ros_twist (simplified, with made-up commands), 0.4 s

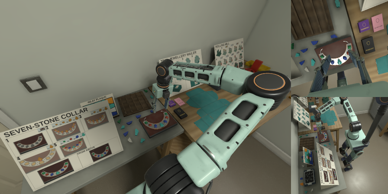R 409 -236 976, 3 -2 -100, -9 -100 1, 70. Base. Head -29 43. Camera -7 96 1556, 64 -35 -68, -48 -88 0

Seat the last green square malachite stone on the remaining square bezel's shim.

twist: {linear: {x: 0.003, y: 0.048, z: 0.024}, angular: {x: 0.01, y: 0.04, z: 0.17}}
gripper: {position: 0.138}
cmd_vel: {linear: {x: 0.000, y: 0.000}, angular: {z: 0.000}}
head: {pan: 0.00, tilt: 0.00}
